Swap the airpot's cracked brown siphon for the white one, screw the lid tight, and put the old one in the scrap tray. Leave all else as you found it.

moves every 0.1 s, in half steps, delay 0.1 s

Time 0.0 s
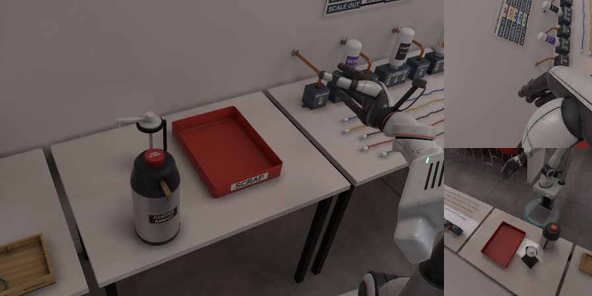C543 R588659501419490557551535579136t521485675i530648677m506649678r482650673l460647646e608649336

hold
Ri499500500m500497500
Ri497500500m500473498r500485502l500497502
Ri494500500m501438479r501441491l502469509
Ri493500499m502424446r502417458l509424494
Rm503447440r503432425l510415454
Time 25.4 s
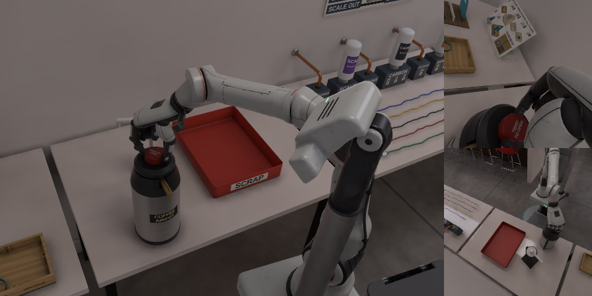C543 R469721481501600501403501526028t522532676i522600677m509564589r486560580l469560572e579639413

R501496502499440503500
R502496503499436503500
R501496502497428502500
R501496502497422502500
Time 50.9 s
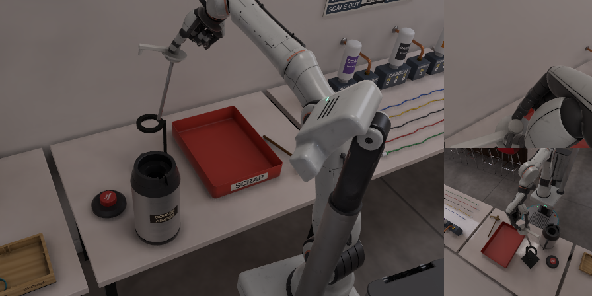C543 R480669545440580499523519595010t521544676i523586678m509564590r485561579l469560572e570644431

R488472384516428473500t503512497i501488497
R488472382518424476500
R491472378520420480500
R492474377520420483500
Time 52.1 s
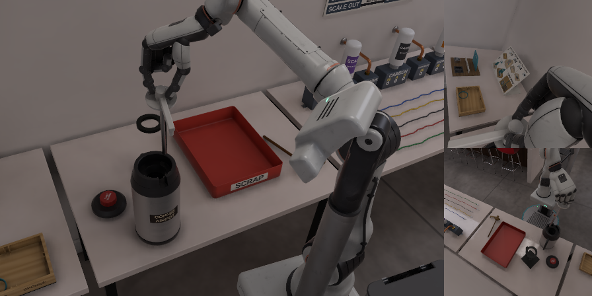C543 R476659469488597481402491520010t523543676i522587678m509563589r485561579l469560572e583639411

R501500476495486503500
Rt500512496
hold
R503500501497500499500
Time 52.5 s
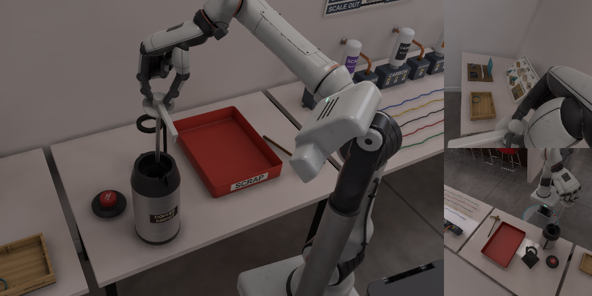C543 R476659465487597479401490511010t522544676i522587678m509563589r485561579l469560572e583639410

R503500501
hold
hold
hold
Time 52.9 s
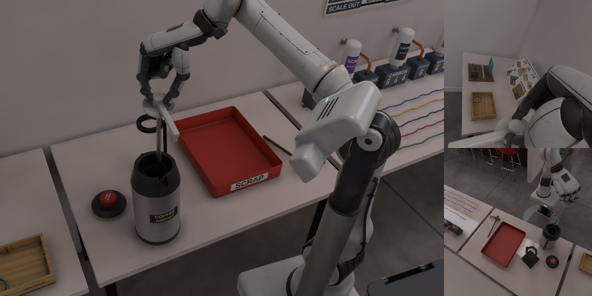C543 R476660465488597478401490511010t522544676i522587678m509563589r485561579l469560572e583639411

R504500500
hold
hold
hold
R499518513500498504500
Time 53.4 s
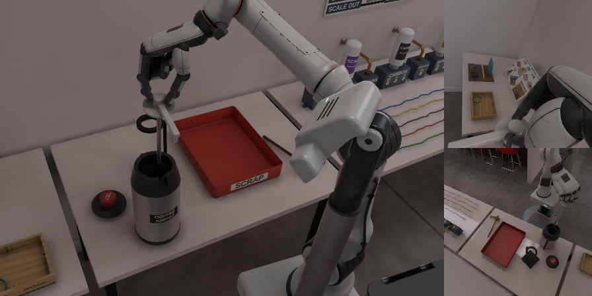C543 R476660465488597478401490511010t522544676i522587678m509563589r485561579l469560572e583639410

R493540526498498508500
R486568542493498504500
R485586550487500499500
R485600550485502495500
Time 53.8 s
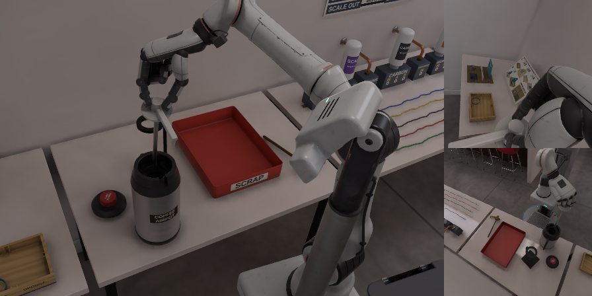C543 R474668470485596475401487510010t522544676i522587678m509563589r485561579l469560572e581639413

R488608544487502494500
R490608533489500498500
R493608526491500497500
R496608519493502497500
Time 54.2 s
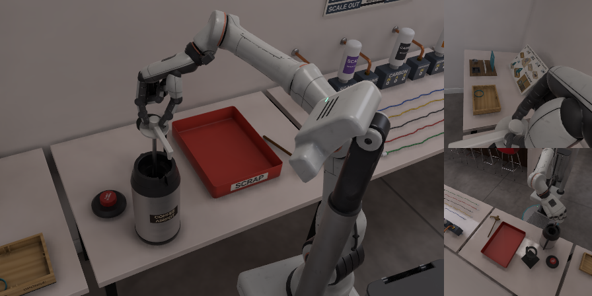C543 R470691479489593465401492511010t522544676i522587678m509563589r485561579l469560572e575641422

R499608513494502499500
R502598506494500499500
R502582503
R503560501
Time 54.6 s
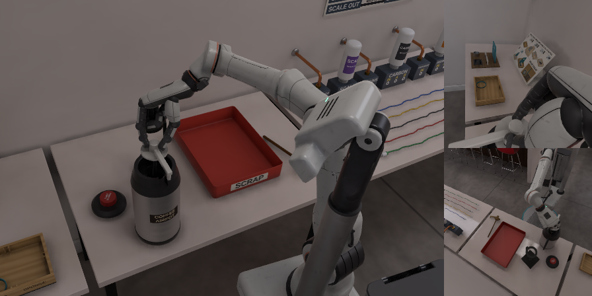C543 R469715482491591460401495511010t522544676i522587678m509563589r485561579l469560572e570643428

R504540500
R504518500
R503504498
hold
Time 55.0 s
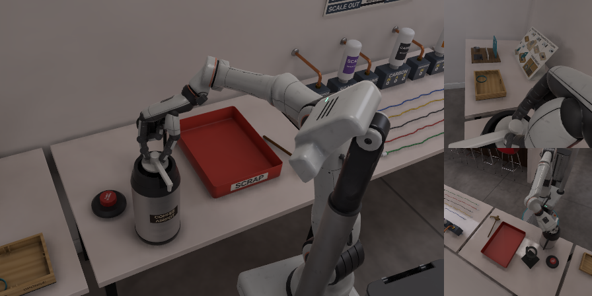C543 R469725482491591460401495511010t521544676i522587678m509563589r485561579l469560572e569644430

hold
hold
hold
R502502499499504498500
R502508499498506497500
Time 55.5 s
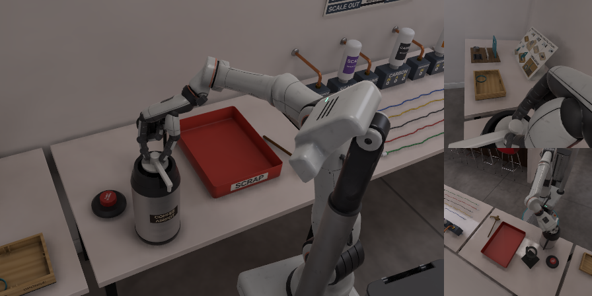C543 R469725482491591460401495511010t521544676i522587678m509563589r485561579l469560572e569644430

R502516499498504497500
R504522500499502498500
R504526500
R504524500
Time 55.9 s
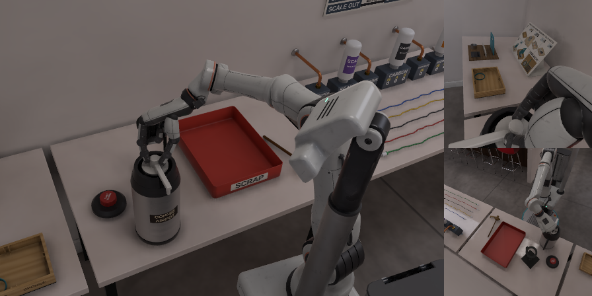C543 R469728482492591459401497514010t521544676i522587678m509563589r485561579l469560572e568644431

R502520499
R502516499
R502508499
hold
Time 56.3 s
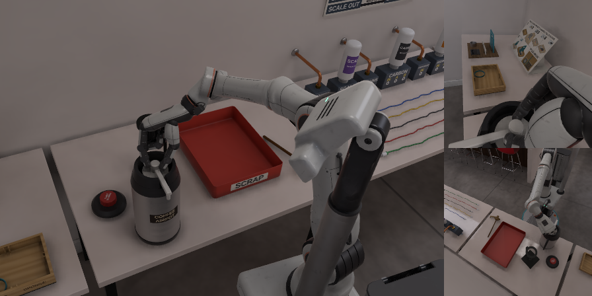C543 R469734482492591459401497514010t521544676i522587678m509563589r485561579l469560572e567645432

hold
R503496498t501508498i502490497
R503492498t500503499i500497499
Rt500499500i500501500
R503490501t500499500
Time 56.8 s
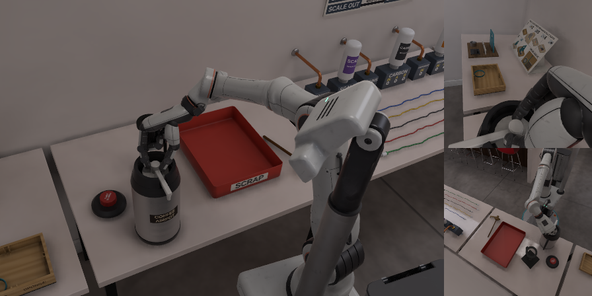C543 R469734482492591459401497514011t521543676i522587678m509563589r485561579l469560572e568645432

R505476508t500498500i500502500
R506458517t500498500i499502500
R505442526499504498500t500494500i499507500m500499502r500499502l500499502
R498440530498508494500t500489500i499512499m500501505
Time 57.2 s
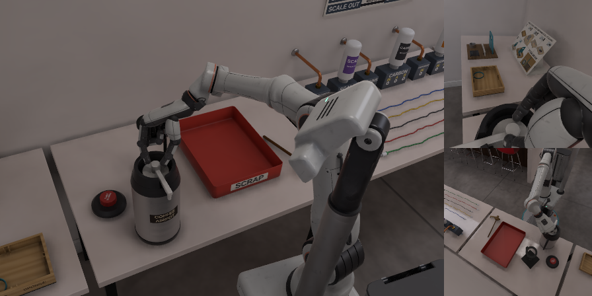C543 R470729484491591459401497514014t521541676i522589679m509564589r485561579l469560572e568645432

R474456533494524483500t500485501i500516500m500499506r500497508l501497507
R449482532490542473500t500483501i500517500m500499511r500498506l502496506
R436502527488552474500t500486500i500513500m500498510r501496506l501498507
R432510524490556478500t500493500m500500508r501498505l500501504
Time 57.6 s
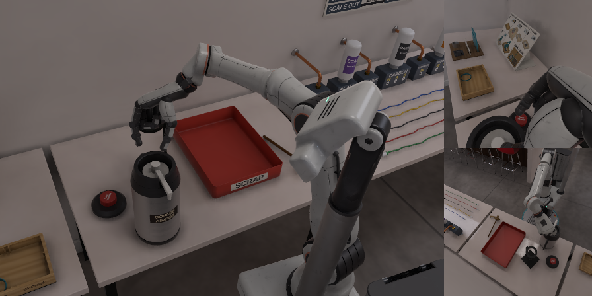C543 R464720491495590456406510532039t521525677i521607678m509562597r485558586l469556578e565646434

R433516522493558481500t500498500l500501504
R434520519494558483500r500500503
R434528519495560484500r499501502
R435538518496560483500r499501502l501499501
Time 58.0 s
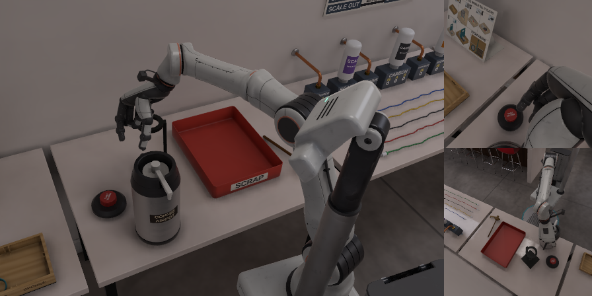C543 R449723496489587452430528566049t521518677i521614678m509562605r486556591l469556583e556650437

R439552516501558483500
R444568512506556480500
R449588509516552473500
R452604507526548469500
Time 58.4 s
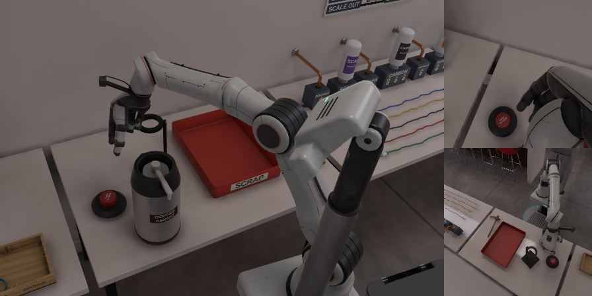C543 R435734501481588457469536588049t521518677i521614678m509562605r486557593l470556584e545656438

R455612500537538469500
R462614496544528469500
R466608491541516476500
R472604490534506483500
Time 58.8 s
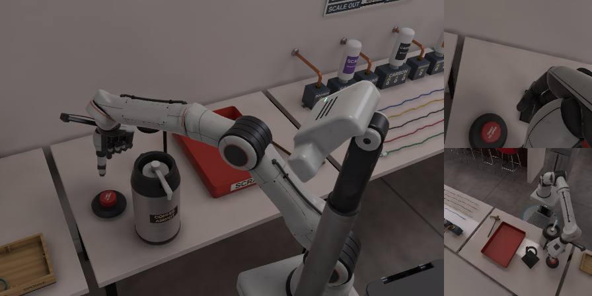C543 R425757503492598484503516599049t521518677i521614678m509562605r486557593l470556584e526670436

R487590491520500490500
R498576494
R504558500
R503544498501500502500
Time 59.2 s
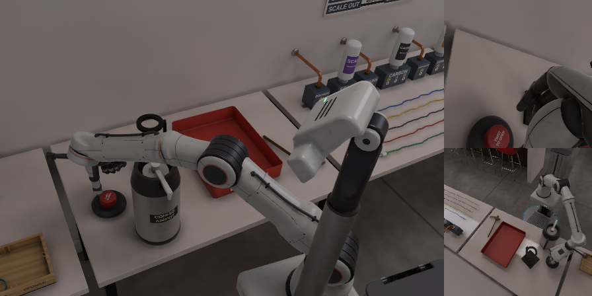C543 R422776503501600500507500600049t521518677i521614678m509562605r486557593l470556584e516681434

R503524498
hold
hold
hold
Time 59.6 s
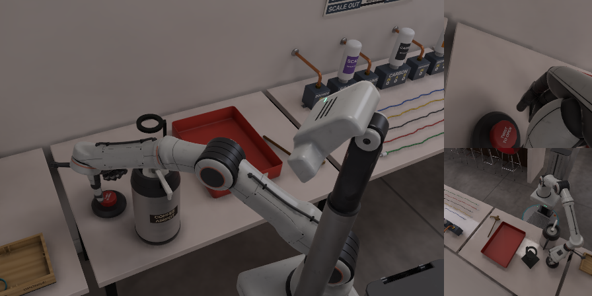C543 R422783503500600500507500600049t521518677i521614678m509562605r486557593l470556584e515683435

hold
hold
R504514500t500505500i500495500
R504532500
R504544500t500505500i500495500
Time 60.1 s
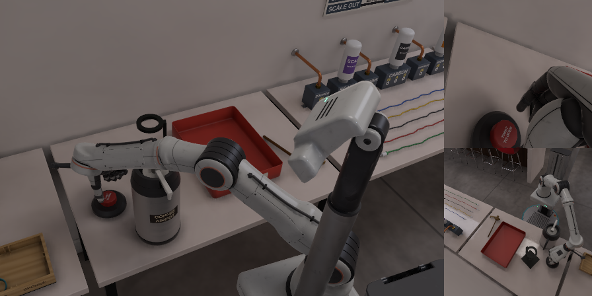C543 R422785503500600500507500600045t521520677i521612678m509562605r486557593l470556584e515684435

R503542498t500504500i500495500
R503534498t500504500i500495500
R503524498t500504500i500495500
R503512498t500505500i500495500
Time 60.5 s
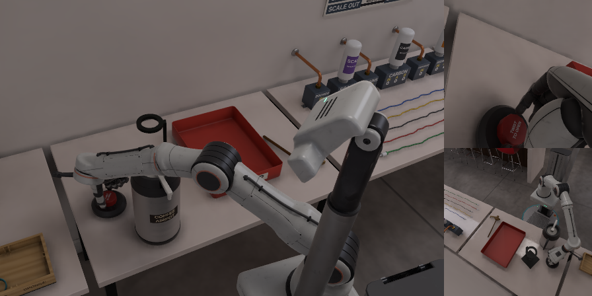C543 R422794503500600500507500600037t521526677i521605678m509562605r486557593l470556584e513687435

Rt500505500i500495500
Rt500505500i500499500
Rt500505500
Rt501505499i501494499
Rt501515497i502482497m500500496r500501497l500500497
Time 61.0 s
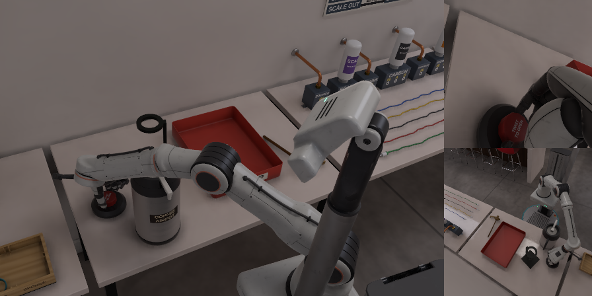C543 R422795503500600500507500600030t521531677i521603678m509562605r486557593l470556584e513688435

Rt502524494i503472493r500500496l501500496
Rt502528493i503471492m500500495r500500496l501501496
Rt503529493i504470492m500500495r500500496l501501496
Rt502529492r500501496
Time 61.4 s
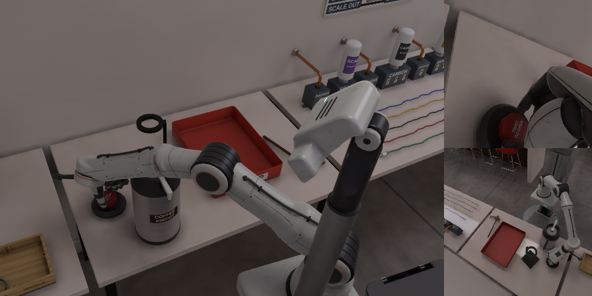C543 R422795503500600500507500600028t521532677i521600678m509562600r486557589l470556580e513688435

Rm500500496r500501496l501501497
R502494499i503471492m500500496r500501496l500501497
hold
Rm500500496r500501496l500501497
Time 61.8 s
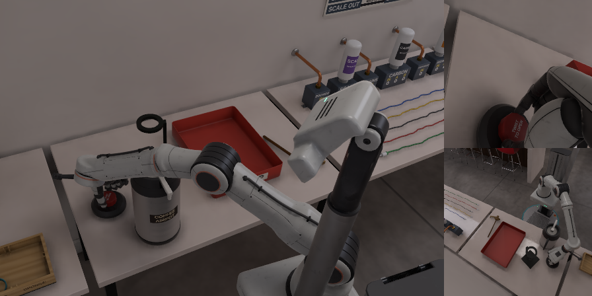C543 R422795503500600500507500600028t521532676i521600678m509562594r486558584l470558576e513688435

hold
Rm500501497r500501497l500501497
R503484501m500501497r499502498
R503460501
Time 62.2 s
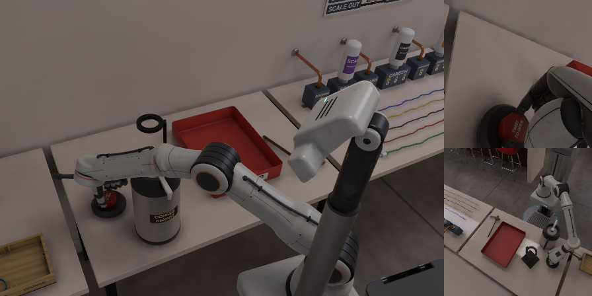C543 R422795503500600500507500600028t521532676i521600678m509563590r486559580l469559573e513688435

R503430501499498498500
R504404500496494498500
R504386500491482494500
R506372501485466491500
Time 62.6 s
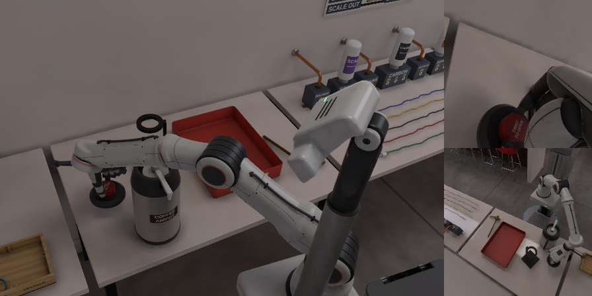C543 R422779503501600498503502600028t521532676i521600678m509563589r486560579l469559572e516682435

R506368498481452489500
R507374493481442489500
R507384488483436492500
R509386487487432494500
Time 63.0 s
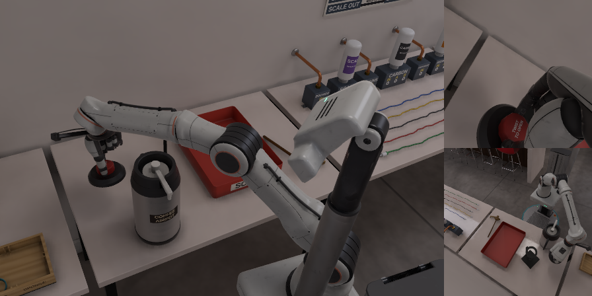C543 R424753502513598489468515593028t521532676i521600678m509563589r486560579l469559572e524673436

R513390487492428495500
R515392483496424498500
R523400480497424499500
R532408480499424498500
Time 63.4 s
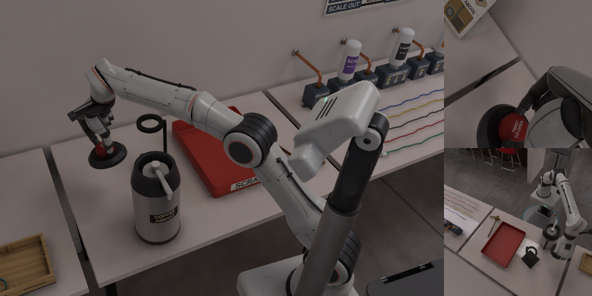C543 R427730499523597495425521562028t521532676i521600678m509563589r486560579l469559572e531666437

R540420481501424497500
R546434480500424496500
R556444476497424495500
R564456473495426496500
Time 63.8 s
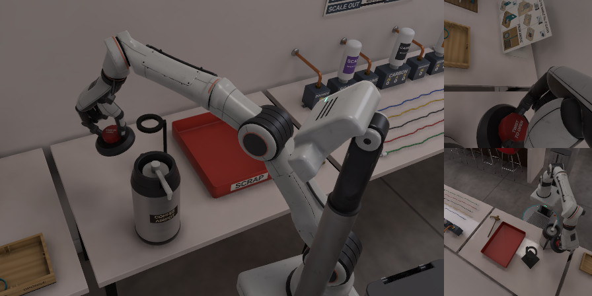C543 R436714495525596511404524511028t521532676i521600678m509563589r486560579l469559572e539659436

R573466472492426498500
R580474470486426500500
R585482469481428500500
R588488467475430506500
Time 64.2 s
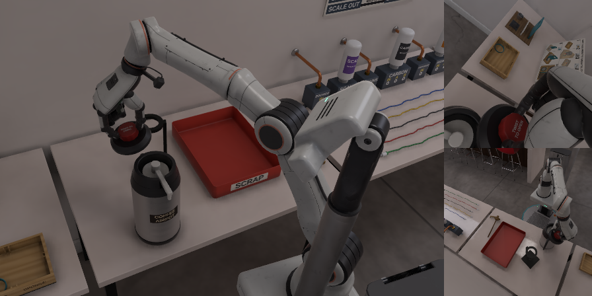C543 R452708490517597518413523457028t521532676i521600678m509563589r486560579l469559572e547654436

R584494468472438511500
R574504471471448514500
R556516476474460512500
R531530485483480504500
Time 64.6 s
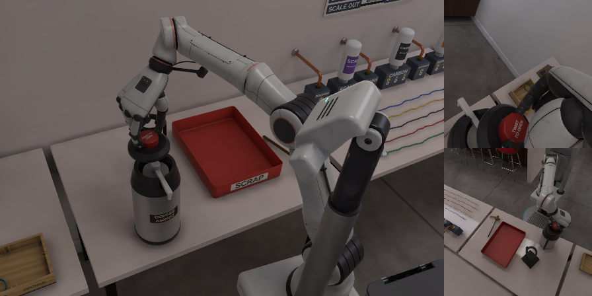C543 R467708483501600506440505420028t521532676i521600678m509563589r486560579l469559572e555651437

R515534493492494498500
R505520497496500498500
R503504498
hold
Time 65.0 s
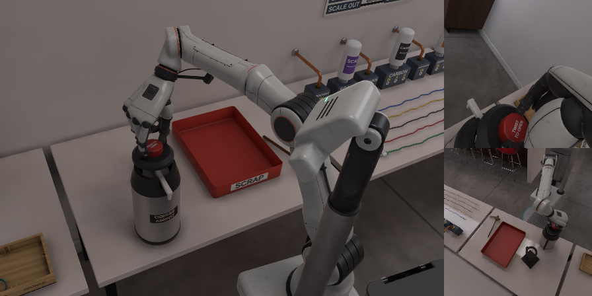C543 R469714481499600500444500417028t521532676i521600678m509563589r486560579l469559572e556651438

hold
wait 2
R503500498
hold
hold
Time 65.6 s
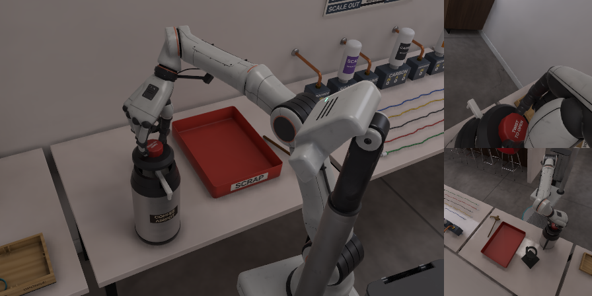C543 R469714481500600500444500417028t521532676i521600678m509563589r486560579l469559572e556651439

hold
R506506501
R508516502
R510522501
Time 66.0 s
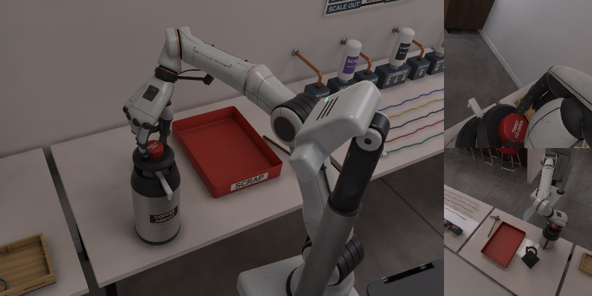C543 R470715482500600500444500417028t521532676i521600678m509563589r486560579l469559572e556651439

R507520500
R504518500
R503518498500502500500
R503510498500516500500
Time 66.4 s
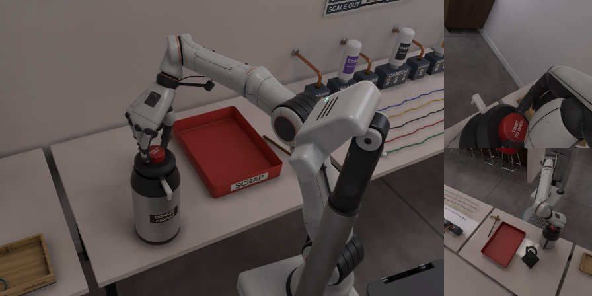C543 R470721482500600500444500417028t521532676i521600678m509563589r486560579l469559572e556651439

R502500499500534500500t501528493m500501500r500502500
R503500501500556500500
R503500501501572502500
R503500501503582501500
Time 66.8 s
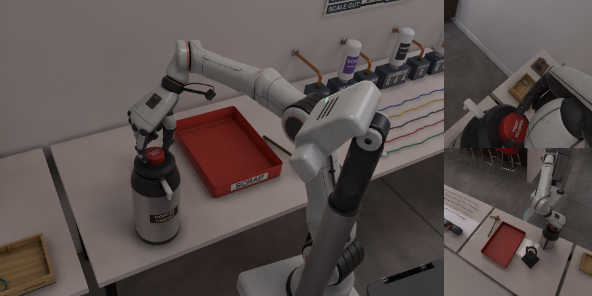C543 R470721481501600499421500438028t520533676i521601678m509564589r486561580l469559572e561647434

R503500501503582501500
R503500501504578502500
R504500502504572502500
R504500502503564501500
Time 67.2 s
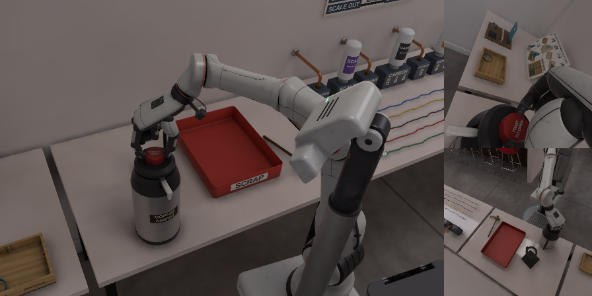C543 R470721481501600499400501493028t520533676i521601678m509564589r486561580l469559572e573641420

R504500502503558501500
R504502502503554501500
R504502502504550500500
R504502502503548498500
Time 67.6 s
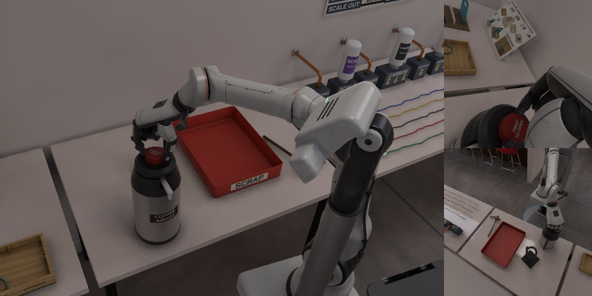C543 R469721481499600499406500535028t520533676i521601678m509564589r486561580l469559572e580639412

R503502501501546497500
R504502502501546497500
R506504501502548496500
R504504500502550496500
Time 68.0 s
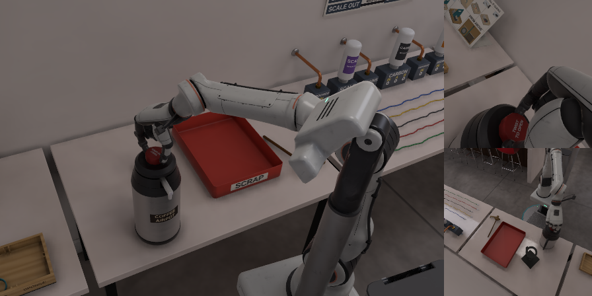C543 R469721482499600499425500566028t520533676i521601678m509564589r486561580l469559572e583639409

R503504501501554497500
R504504502501560497500
R506504501500568496500t503528493
R504506502500578496500
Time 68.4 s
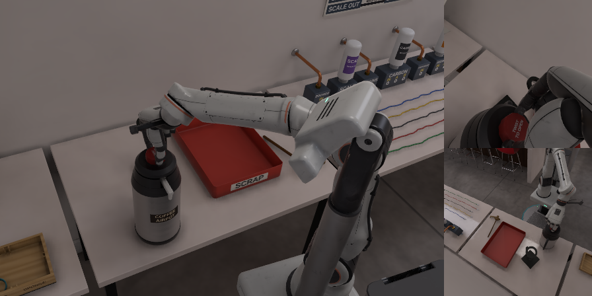C543 R469721482498600500459500591028t520533676i521600678m509564589r486561580l469559572e580639410

R504506502500582496500
R504506502500582496500
R506506501498580494500
R506506501498580494500
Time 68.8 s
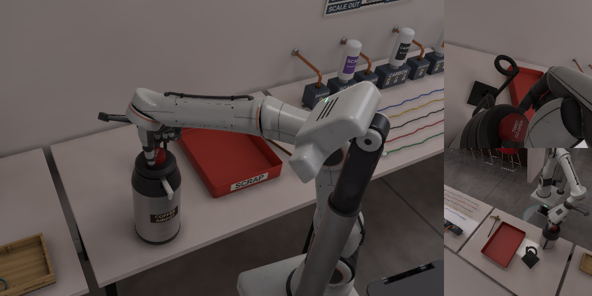C543 R469721483498600501518500598029t521533676i521600678m509564589r486561580l469559572e567641414

R506506501498580494500
R504506500497570495500
R504506500498552497500
R506506498498532497500
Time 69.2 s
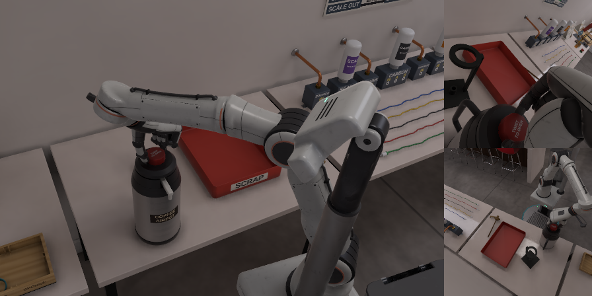C543 R469721483499600501567500575029t521532676i521600678m509564589r486561580l469559572e550648420

R506506498498516497500
hold
hold
R508500497t502525494i504475493
